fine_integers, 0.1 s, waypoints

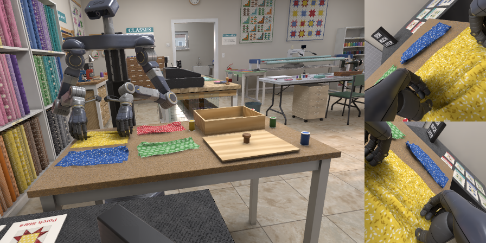R 429 -129 15, 2 1 -100, 99 14 2, 25, tips 16 22 124, 21 63 125, 4 62 125, -13 61 122, -28 62 109. L 442 59 14, 2 0 -100, -99 14 -2, 8, tips 16 -38 123, 21 -60 124, 4 -62 124, -13 -59 122, -28 -61 110. Base. Camera 1497 207 360, -95 14 -28, 16 99 -5
42926,-12904,1542,20481,23645,308,2497,1562,2227,12433,2082,6254,12509,396,6195,12507,-1265,6076,12158,-2786,6233,10944,44190,5941,1371,-20479,23626,-247,820,1604,-3766,12267,2093,-5990,12425,408,-6181,12438,-1263,-5934,12192,-2788,-6110,10959,0,0,0

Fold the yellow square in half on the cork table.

43067,-12975,1378,20457,23601,339,1280,1562,3527,12233,2082,6054,12409,396,6195,12406,-1263,5957,12155,-2785,6171,10944,44134,6015,1379,-20570,23560,-367,448,1604,-4066,12167,2094,-5943,12435,406,-6028,12446,-1264,-5758,12194,-2780,-6073,10959,4,19,-3
